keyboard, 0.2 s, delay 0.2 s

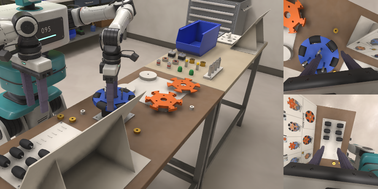R -307 468 749, 0 100 0, -84 0 55, 55. L -84 547 932, 1 100 -1, -6 0 -100, 87. Base. Camera 1520, 3 48 88, 100 -6 0

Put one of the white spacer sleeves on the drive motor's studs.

L> a2 r21 w5 e1 x6
